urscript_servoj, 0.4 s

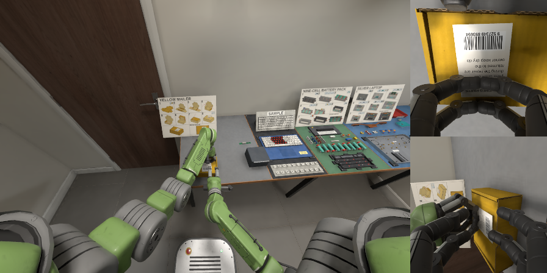R joints -42 -33 24 99 110 56 51, 472 -48 95, 90 0 -43, -43 1 -90, 38, tips 18 -20 147, 18 34 148, -18 21 146, -18 -19 146. L joints -24 33 3 60 141 115 75, 578 -18 51, 6 0 -100, 1 100 0, 0, tips 18 7 128, 18 -4 128, -18 -6 130, -18 5 130. Torso joints 788. Base. Camera 108 -1 812, 66 -1 -75, -1 -100 0
servoj([-0.7389, -0.5709, 0.4137, 1.7219, 1.9173, 0.9758, 0.8856]) # right
rq_move(179) # right
set_thumb([0.018, -0.020, 0.147]) # right
set_index([0.018, 0.034, 0.148]) # right
set_middle([-0.018, 0.021, 0.146]) # right
set_ring([-0.018, -0.019, 0.146]) # right
servoj([-0.4179, 0.5817, 0.0572, 1.0559, 2.4556, 2.0059, 1.3133]) # left
rq_move(255) # left
set_thumb([0.018, 0.007, 0.128]) # left
set_index([0.018, -0.004, 0.128]) # left
set_middle([-0.018, -0.006, 0.130]) # left
set_ring([-0.018, 0.005, 0.130]) # left
set_torso([0.788])
set_base([0.000, 0.000, 0.0000])

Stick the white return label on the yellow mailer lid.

servoj([-0.3537, -0.8371, 0.6200, 1.9343, 2.4859, 1.0031, 0.2154]) # right
rq_move(163) # right
set_thumb([0.018, -0.031, 0.147]) # right
set_index([0.018, 0.031, 0.147]) # right
set_middle([-0.018, 0.031, 0.146]) # right
set_ring([-0.018, -0.031, 0.146]) # right
servoj([-0.4178, 0.5793, 0.0437, 1.0457, 2.4681, 1.9804, 1.3278]) # left
set_thumb([0.018, 0.001, 0.126]) # left
set_index([0.018, 0.008, 0.123]) # left
set_middle([-0.018, 0.007, 0.122]) # left
set_ring([-0.018, -0.008, 0.122]) # left
set_base([0.000, 0.000, -0.0002])
